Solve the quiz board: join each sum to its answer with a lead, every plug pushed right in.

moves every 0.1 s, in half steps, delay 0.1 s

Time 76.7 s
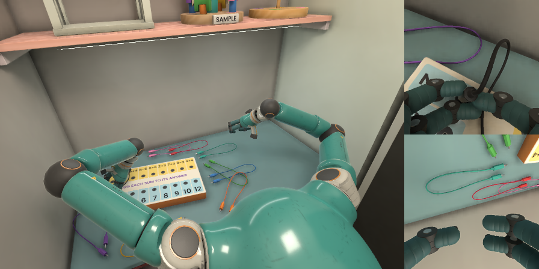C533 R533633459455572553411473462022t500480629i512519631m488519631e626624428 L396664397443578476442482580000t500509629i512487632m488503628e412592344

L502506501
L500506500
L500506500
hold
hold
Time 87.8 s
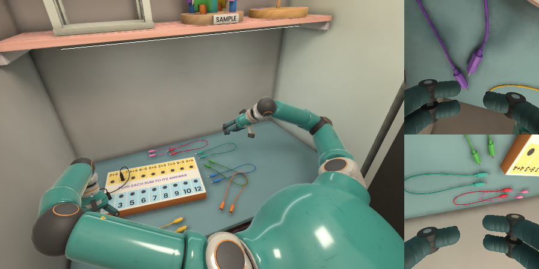C533 R525633457446572544421473446022t500480629i512519631m488519631e623624444 L407666355515592465581508557022t500520630i512481630m488481631e426593310

hold
hold
L499500502
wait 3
L499514502494498498500
L498528503484498495500
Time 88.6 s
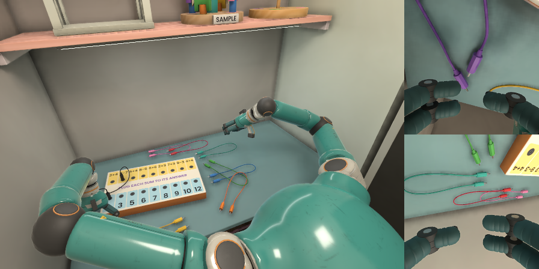C533 R525633457446572544421473446022t500480629i512519631m488519631e623624444 L407666356515592465581508557022t500520630i512481630m488481631e426593310

L498534506475496494500
L498536506471496493500
L500536504478496493500
L499538502486498496500
L500532500494500498500e504516524
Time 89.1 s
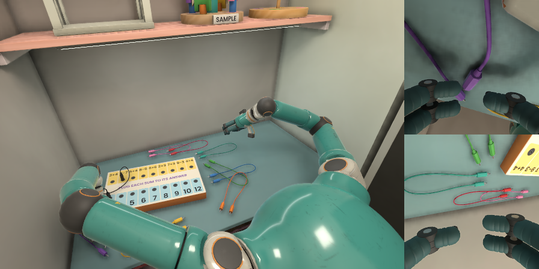C533 R525633457446572544420473446022t500480629i512519631m488519631e623624444 L407676356522582447580516558022t500520630i512481630m488481631e427600326

L500522500
L500510500500500500500
hold
Li500500501
Lt500496500i500503501m500504500
Lt500495500i500504501m500505500
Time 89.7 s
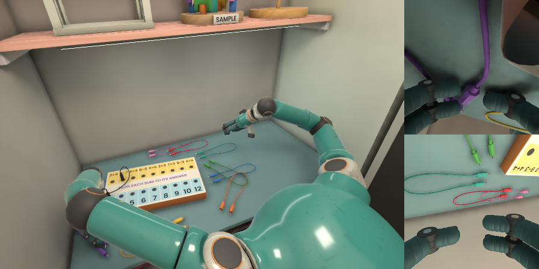C533 R525633457446572544421473446022t500480629i512519631m488519631e623624444 L407679356523581446580516557022t500520630i512481630m488481631e428603329

Li500504501m500505500
Lt500496500i500505500m500505500
L502504501t500497500m500505500
Lt500497500i500505500m500500499
Lt500502500m500499500
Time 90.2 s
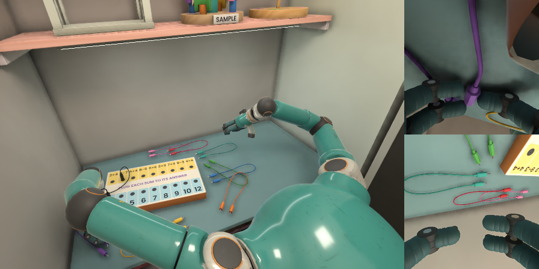C533 R525633457446572544421473446022t500480629i512519631m488519631e623624444 L406679356522581446580517557011t500514630i512484630m488488631e428603329

Li500504501
Lt500500499i500500501m500501500
Lt500493496i500504498m500505497
Lt500487492i500509495m500510494
Lt500486492i500511495m500511494
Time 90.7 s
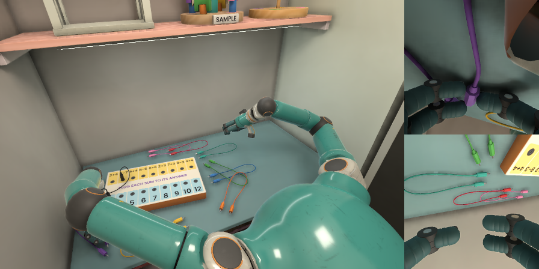C533 R525633457446572544421473446022t500480629i512519631m488519631e623624444 L406679356522581446580517557009t500513628i512486629m488488629e428603329

hold
Lt500486491i500512494m500505499
Li500513495m500500503
L498502499t500490493i500512496m500501501
L498500499t500492495i500510497m500500501
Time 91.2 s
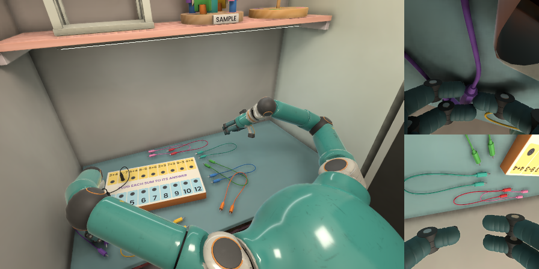C533 R525633457446572544421473446022t500480629i512519631m488519631e623624444 L407679357522581446580516557001t500510629i512486630m488498626e428603329

L498494499t500495496i500508498m500498502
L499484497t500497497i500506498m500496502
L500462500t500499499i500504499m500495503
L500450500t500500499i500503499m500495503
L500464500m500496502
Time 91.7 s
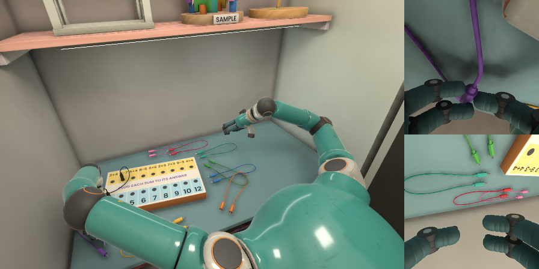C533 R525633457446572544421473446022t500480629i512519631m488519631e623624444 L406674357522581446580516557003t500511629i512486631m488495628e428601328

Lt500500499m500499500
Lt500499500i500502500
Li500503499m500499501
hold
Lt500498499
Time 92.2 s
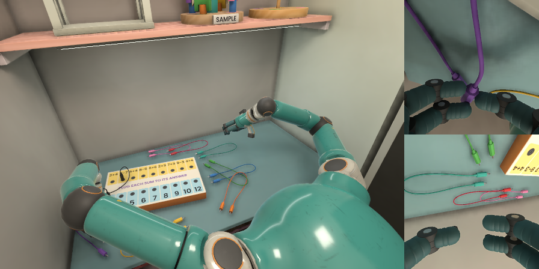C533 R525633457446572544421473446022t500480629i512519631m488519631e623624444 L406671356522581446580516557005t500512629i512487631m488493629e428599327

L509496513
L519488529
L538478555507510497500i500503499e514486530
L555468580514524492500e522476540
L563462590522540488500i500504498
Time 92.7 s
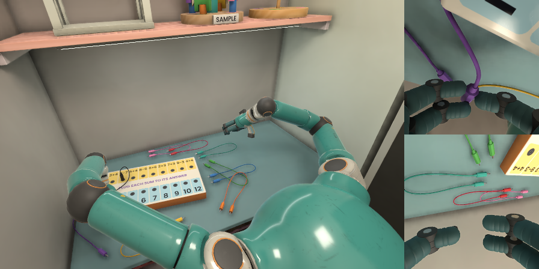C533 R525633457446572544420473446022t500480629i512519631m488519631e623624444 L412667365521582447584513553005t500512630i512487631m488492629e430598331

L563464587529550485500
L557466581530558486500
L551468576529560488500t500497499
L547470571528560489500e516478515
L545472567525562490500e518478516
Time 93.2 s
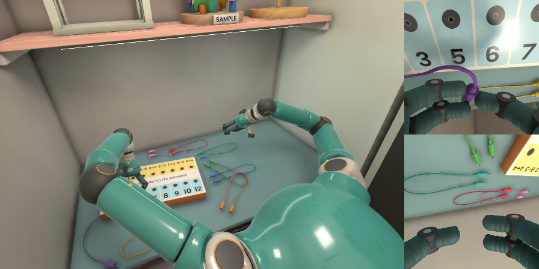C533 R525633457446572544420473446022t500480629i512519631m488519631e623624444 L428658389508592463600494506005t500512630i512487631m488492629e435592338

L540472561523562493500t500498499e516480515
L537476557521562497500i500503499
L534476555520564498500
L530478553516564501500i500504498
L527478548514564504500
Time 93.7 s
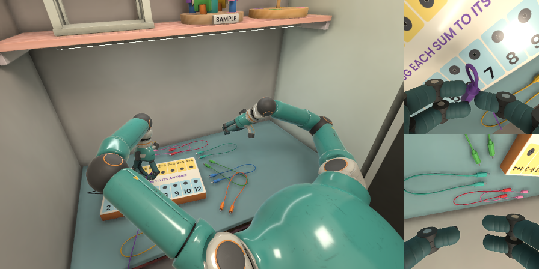C533 R525633457446572544420473446022t500480629i512519631m488519631e623624444 L438651405494598482584495446005t500511630i512487631m488492629e439587342

L526480545513566506500e514486511
L524480544510566506500
L519480541506566509500
L516482539504566512500
L514484537502566515500
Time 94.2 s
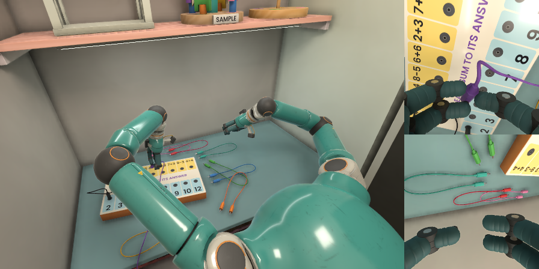C533 R525633457446572544420473446022t500480629i512519631m488519631e623624444 L444645418481598499536506407005t500511630i512487631m488492629e443584345

L509484534498564518500e516488512
L507484530495564518500e516488515
L503484528492562521500e514492511
L498486525489560521500e514492511
L495486523485562524500
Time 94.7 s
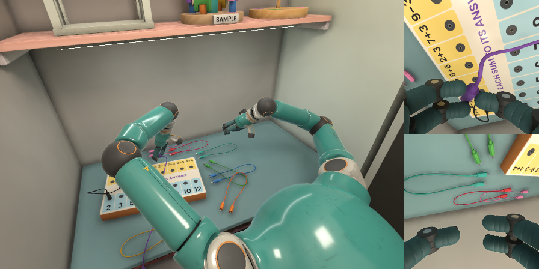C533 R525633457446572544420473446022t500480629i512519631m488519631e623624444 L446641427466594511476502403005t500511630i512487631m488492629e446582349

L493488519481560526500
L488490516478558527500
L483490513477556525500
L479490508472554525500
L473492504468554527500e508494505
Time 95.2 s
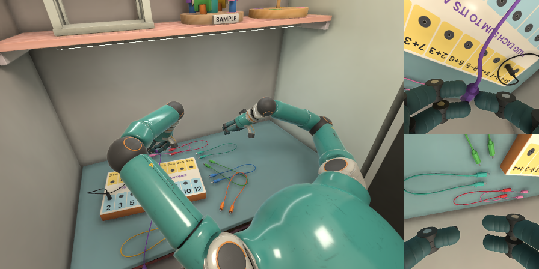C533 R525633457446572544421473446022t500480629i512519631m488519631e623624444 L442637432452586516431474433005t500511630i512487631m488492629e449582351

L470494502466552528500e510492504
L467494500464550527500
L462494497459546526500
L458496492458546525500
L454498490456544524500
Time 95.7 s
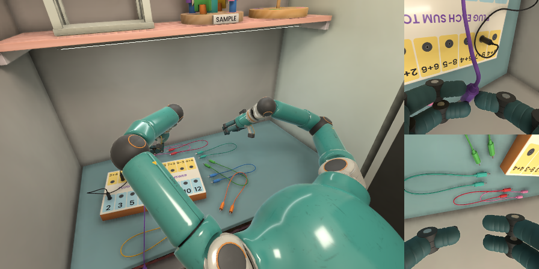C533 R525633457446572544420473446022t500480629i512519631m488519631e623624444 L432635431438577513422440485005t500511630i512487631m488492629e451581352

L449498487453542525500
L446498484450540523500e501496498
L442498482448538522500
L438498482448536522500
L430500476445536519500
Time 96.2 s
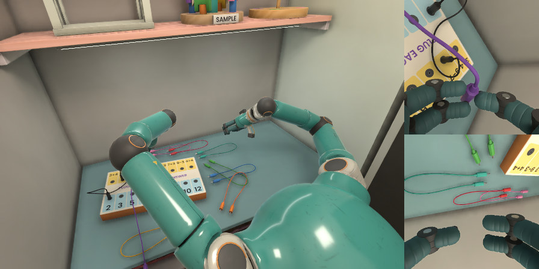C533 R525633457446572544421473446022t500480629i512519631m488519631e623624444 L417635427426567506442432544005t500511630i512487631m488492629e450581352

L423500472444534517500e480514487
L416500468444532517500e475518484
L408502463445528515500
L400502460451524514500
L412502463469514508500
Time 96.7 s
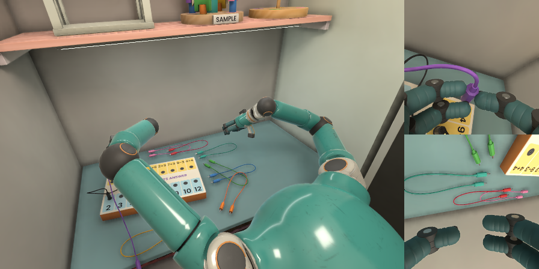C533 R525633457446572544421473446022t500480629i512519631m488519631e623624444 L394635418417555497470459586005t500511630i512487631m488492629e445584348

L436500474486506503500e475518477
L468498487e482514484
L487500494
hold
hold
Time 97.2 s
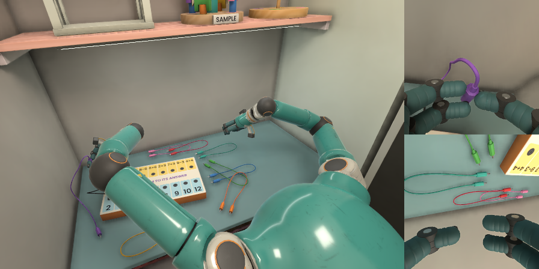C533 R525633457446572544421473446022t500480629i512519631m488519631e623624444 L381635413415553496475468591005t500511630i512487631m488492629e440588343

hold
hold
hold
L502500501
hold
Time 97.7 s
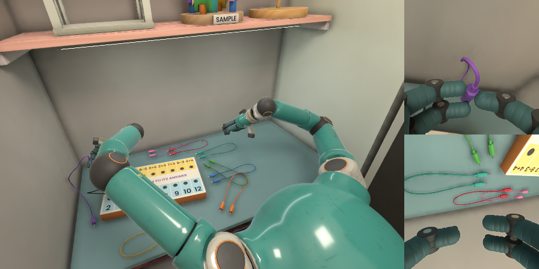C533 R525633457446572544421473446022t500480629i512519631m488519631e623624444 L382635413415553496475468591005t500511630i512487631m488492629e440588343

L501500498t500498498m500499501
L504500486
L508500472
L514498452506500499500
L519498434512502496500
L521496426516504494500e461500401
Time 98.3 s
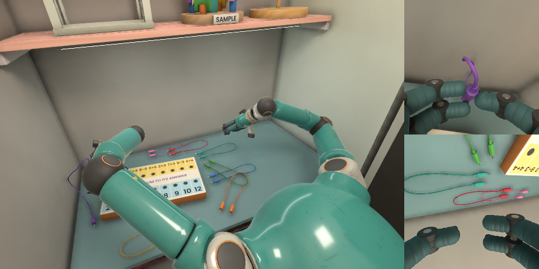C533 R525633457446572544421473446022t500480629i512519631m488519631e623624444 L384635407415553497475467591006t500512630i512487631m488492630e437586337

L523492427517504492500
L522490431520502491500t500497498i500504497
L524484437521502492500i500505497e479518403
L524480437521502490500i500504498
L523478439522504488500
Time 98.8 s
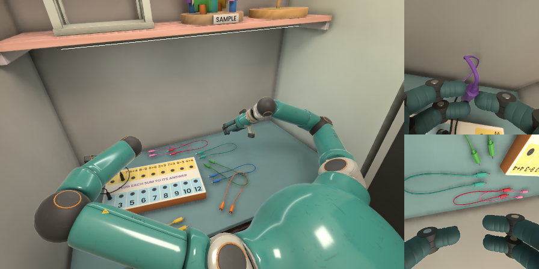C533 R525633457446572544421473445022t500480629i512519631m488519631e623624444 L390632388419558510476452584005t500512630i512487631m488492630e429587309

L525470442524504489500
L527466446524502489500
L528462449523502486500
L528456452524504485500
L529450454525504483500
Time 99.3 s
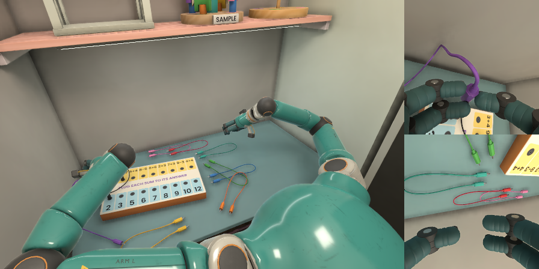C533 R525633457446572544421473446022t500480629i512519631m488519631e623624444 L398624373427563526472437573005t500512630i512487631m488492630e429593284

L530446457523502482500
L529440462523502482500e517516451
L528438471523504482500e516508460
L529436476522504481500e513502473
L529430481522502481500
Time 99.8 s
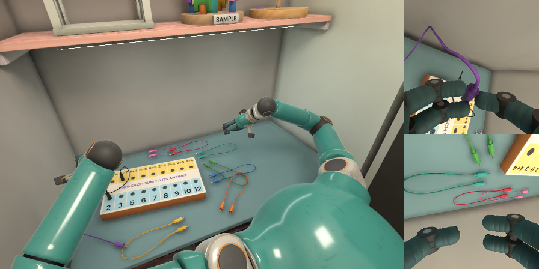C533 R525633457446572544421473446022t500480629i512519631m488519631e623624444 L406610363437566542464428559005t500512630i512487631m488492630e432599269

L527430487521502482500
L526428493518502483500
L525428497515502484500
L525430502515502484500
L524428503514502485500
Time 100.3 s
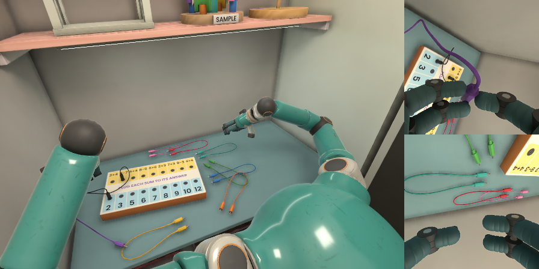C533 R525633457446572544421473446022t500480629i512519631m488519631e623624444 L414589359451566557451425545005t500512630i512487631m488492630e433597269

L523428505512502489500
L523428508511502490500
L522432510508502491500e492472550
L516446508e494476546
L510468506
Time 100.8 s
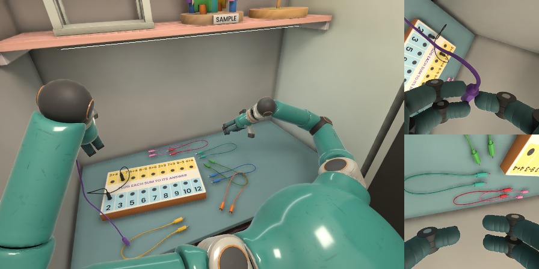C533 R525633457446572544420473446022t500480629i512519631m488519631e623624444 L421569361460564565444426538005t500512630i512487631m488492630e431590279

L506482502m500499501
hold
hold
hold
hold
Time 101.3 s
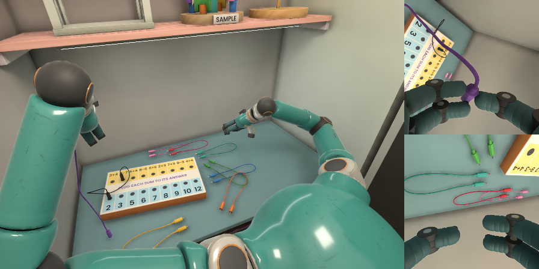C533 R525633457446572544421473446022t500480629i512519631m488519631e623624444 L423565361460564565444427538005t500512630i512487631m488492630e431588283

hold
hold
hold
hold
hold
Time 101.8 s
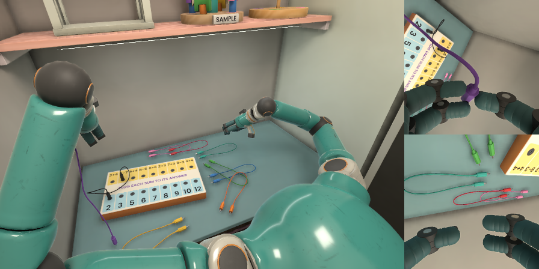C533 R525633457446572544421473446022t500480629i512519631m488519631e623624444 L423565362460564565444427538005t500512630i512487631m488492630e431588283

hold
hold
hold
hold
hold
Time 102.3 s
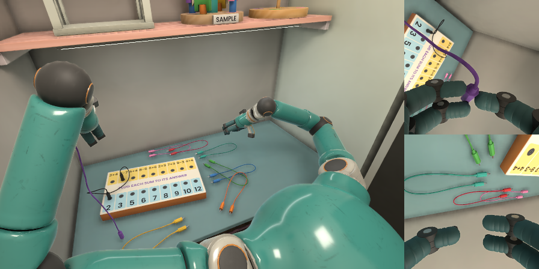C533 R525633457446572544420473446022t500480629i512519631m488519631e623624444 L423565362460564565444427538005t500512630i512487631m488492630e431588283

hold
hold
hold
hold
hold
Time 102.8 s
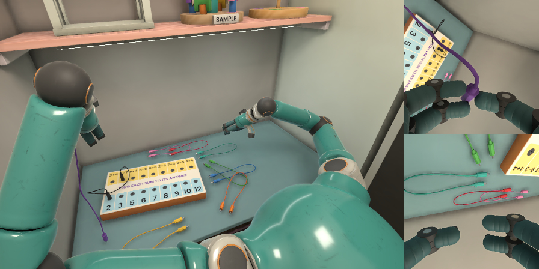C533 R525633457446572544420473446022t500480629i512519631m488519631e623624444 L423565361460564565444427538005t500512630i512487631m488492630e431588283

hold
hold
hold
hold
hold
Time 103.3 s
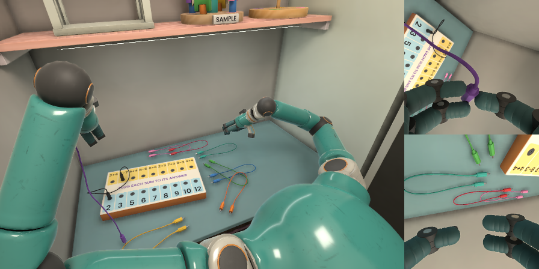C533 R525633457446572544421473446022t500480629i512519631m488519631e623624444 L423565361460564565444427538005t500512630i512487631m488492630e431588283

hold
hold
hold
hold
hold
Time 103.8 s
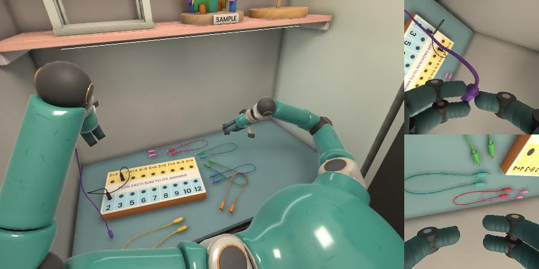C533 R525633457446572544421473446022t500480629i512519631m488519631e623624444 L423565362460564565444427538005t500512630i512487631m488492630e431588283

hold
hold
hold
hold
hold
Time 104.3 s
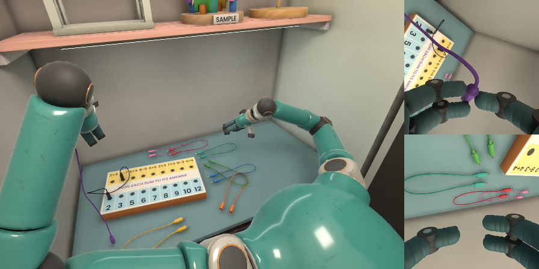C533 R525633457446572544421473446022t500480629i512519631m488519631e623624444 L423565362460564565444427538005t500512630i512487631m488492630e431588283

L508518495499500502500
L513544494495498504500
L511576505486498515500
L505600522477496525500
L488604545469496530500
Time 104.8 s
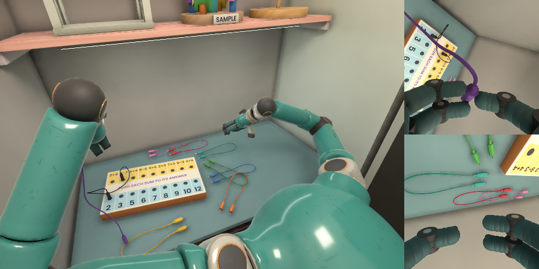C533 R525633457446572544421473446022t500480629i512519631m488519631e623624444 L425574361456565562447425541005t500512630i512487631m488492630e431591279

L469596563467496529500
L457590572465496530500
L451584573465496530500e487494577
L448580574464496527500i500505497
L447576573462496526500
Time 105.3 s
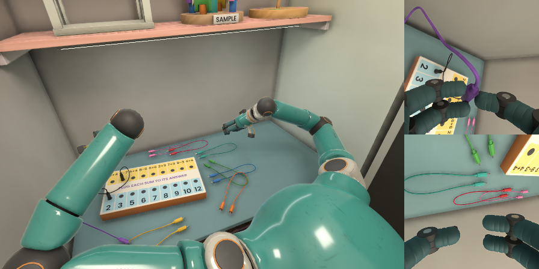C533 R525633457446572544420473446022t500480629i512519631m488519631e623624444 L415601377435566538466430563005t500512630i512487631m488492630e428592291

L442576572462494523500t500496498m500500501
L438574572460494522500
L436568571461494520500
L433564571463494517500
L428564575467494515500
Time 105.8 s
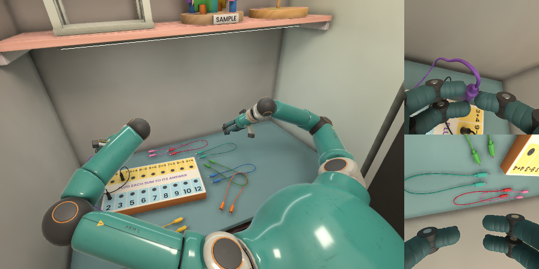C533 R525633457446572544420473446022t500480629i512519631m488519631e623624444 L399621396420559511475451584005t500511630i512487631m488492630e427596318

L429558574472494511500t500497498i500504498m500499501e529526597
L443544556483496508500
L460526536493500503500
L480512516t500498498
L495502504502500501500
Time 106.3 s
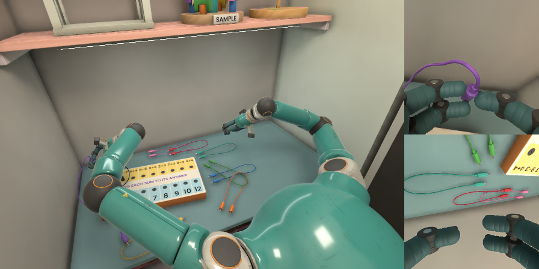C533 R525633457446572544420473446022t500480629i512519631m488519631e623624444 L383634412415553495475468591005t500511630i512487631m488492630e433603341

L499498502
Lm500499500
L500498500
L510498506499500497500
L527498522498500492500
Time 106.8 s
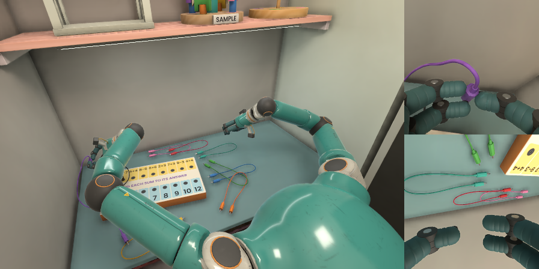C533 R525633457446572544421473446022t500480629i512519631m488519631e623624444 L382635413415553496475468591006t500512629i512487631m488492630e433603341

L541502533495500485500t500497498
L543512537493500477500
L534530529493500474500
L516558515494500480500
L504582505497500486500
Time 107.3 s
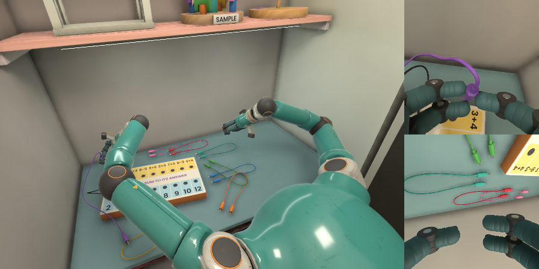C533 R525633457446572544420473446022t500480629i512519631m488519631e623624444 L391638421425565493471476593006t500512629i512487631m488491630e438604350

L502588501
L501580498
L500562500
L500540500e500510500
L500518500e500504500
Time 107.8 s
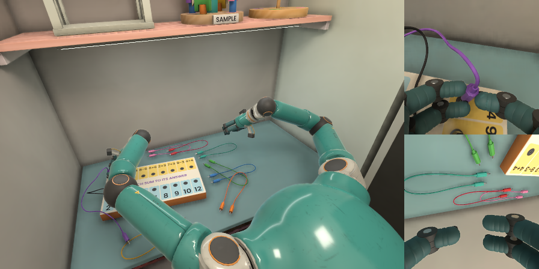C533 R525633457446572544421473446022t500480629i512519631m488519631e623624444 L392659421429570492469479593006t500512629i512487631m488491630e438614352

hold
hold
hold
hold
hold
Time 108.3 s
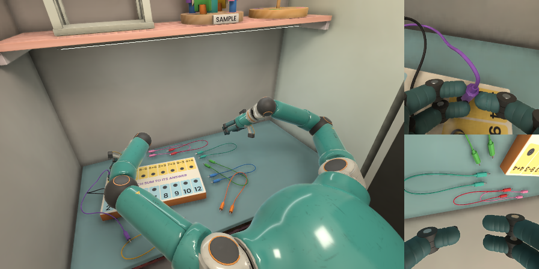C533 R525633457446572544421473446022t500480629i512519631m488519631e623624444 L392661421429570492470479593006t500512629i512487631m488491630e438614352

L498504499
L498508499
L498508499
L500506500t500496498i500506497m500501499
L500508500499500497500t500492496i500509496m500504498
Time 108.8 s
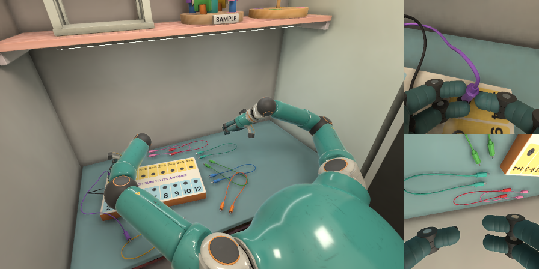C533 R525633457446572544421473446022t500480629i512519631m488519631e623624444 L391662421429570492469479593006t500512629i512487631m488491630e437615352

L502508501500500493500t500488493i500512493m500507496
L502508501500500486500t500490494i500511494
L502508501500500481500t500492495i500510494m500502499
L500508500500500478500t500491494i500512494m500501500
L500506500500500478500i500511494
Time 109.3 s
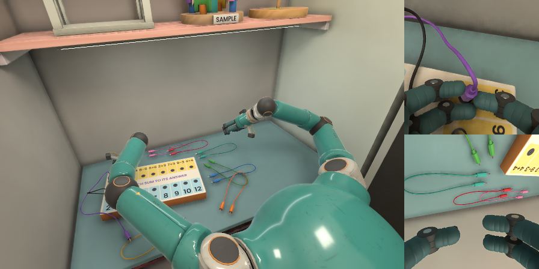C533 R525633457446572544421473446022t500480629i512519631m488519631e623624444 L392664421435576492468482593002t500511629i512486631m488498627e438615352

L502506501500500478500
L502506501501500479500t500489493i500513493m500502499
L500506500501500487500t500488491i500515491m500503498
Lt500487490i500516490m500503497
Lt500485489i500518489m500504497
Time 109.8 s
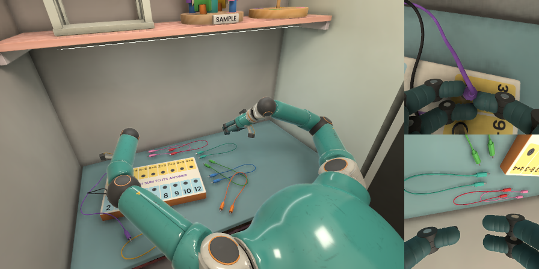C533 R525633457446572544421473446022t500480629i512519631m488519631e623624444 L392665421449586493465487593001t500510629i512486631m488499626e439615353

Lt500486490
hold
L500504500498500499500
L497504501497500493500
L496506502495500490500
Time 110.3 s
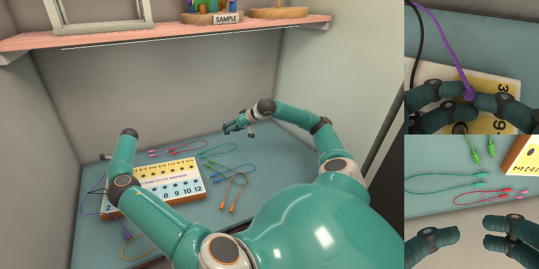C533 R525633457446572544421473446022t500480629i512519631m488519631e623624444 L392665421450586493465488593000t500510628i512486631m488500625e439615354

L497512501495500492500
L500518500498500496500
L500522500
L500522500
hold
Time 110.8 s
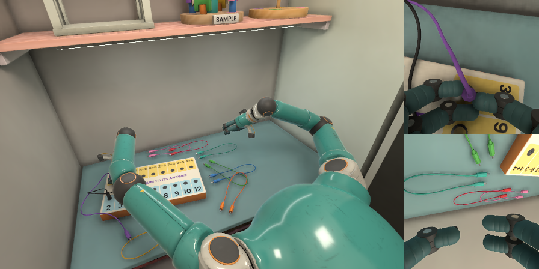C533 R525633457446572544421473446022t500480629i512519631m488519631e623624444 L391666422454589490464492593000t500509628i512485631m488500625e441616357

L502520501t500489494i500516491m500502499
L502516501t500495498i500507497m500501500
L503510499t500501500i500500501m500499500
L503500499t500502500i500498501m500498500
L502494501t500503500i500496500m500496500
